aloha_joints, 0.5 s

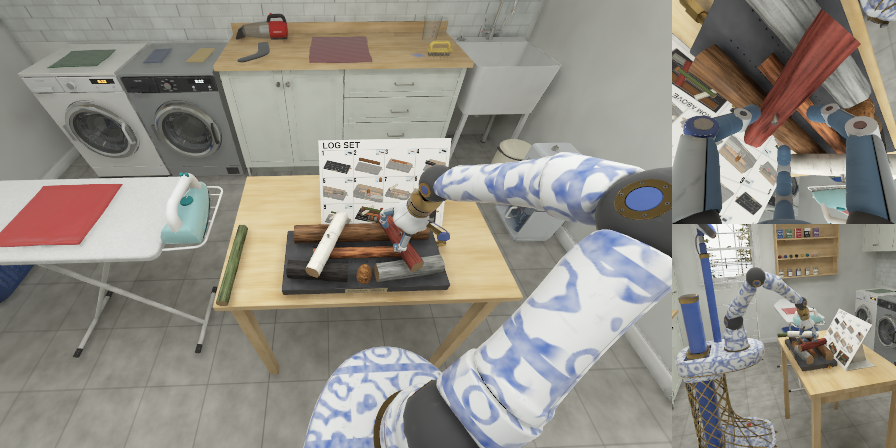R joints 61 38 64 117 -46 36 -82, 521 -45 150, 28 12 -95, -36 93 1, 60, tips 0 -39 146, 32 19 146, -33 19 146. Torso joints 568. Base. Head -2 49. Camera 18 147 770, 66 -3 -75, -4 -100 0
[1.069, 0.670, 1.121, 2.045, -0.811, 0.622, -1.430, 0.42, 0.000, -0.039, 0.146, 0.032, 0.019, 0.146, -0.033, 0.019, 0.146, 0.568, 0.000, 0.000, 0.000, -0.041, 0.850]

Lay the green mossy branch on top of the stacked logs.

[0.875, 0.597, 1.186, 1.975, -0.695, 0.748, -1.216, 0.42, 0.000, -0.038, 0.147, 0.033, 0.019, 0.147, -0.033, 0.019, 0.146, 0.568, 0.000, 0.000, 0.000, -0.044, 0.850]
